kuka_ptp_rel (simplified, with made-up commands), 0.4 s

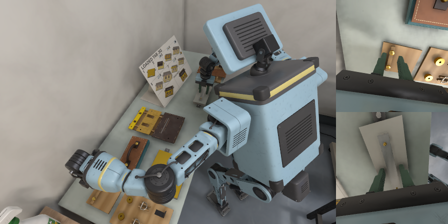R joints 134 14 -109 103 -81 73 -40, 452 -16 33, 0 0 -100, -82 -57 0, 36. L joints 111 108 -84 73 94 -88 -91, 238 774 58, -1 -1 -100, -83 -55 1, 29. Torso joints 354. Base. Camera -219 667 877, 58 -34 -74, -55 -83 -4

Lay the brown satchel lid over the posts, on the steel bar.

R: PTP_REL {A1 2.12, A2 3.54, A3 0.97, A4 -0.45, A5 2.45, A6 2.06, A7 3.66}
L: PTP_REL {A1 -0.01, A2 0.04, A3 0.07, A4 0.15, A5 -0.05, A6 -0.05, A7 0.12}
